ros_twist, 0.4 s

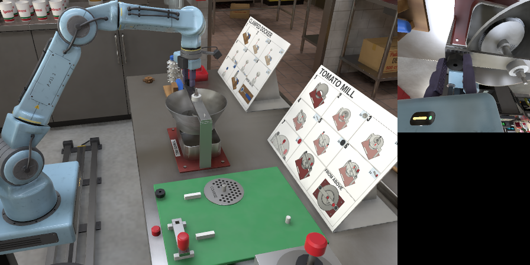R 595 161 192, 0 0 -100, 38 -92 0, 29. Base. Camera 381 -883 660, 19 83 -53, 98 -22 0

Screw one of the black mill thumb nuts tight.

twist: {linear: {x: 0.005, y: -0.002, z: -0.002}, angular: {x: 0.00, y: 0.00, z: 0.21}}
gripper: {position: 0.040}
cmd_vel: {linear: {x: 0.000, y: 0.000}, angular: {z: 0.000}}
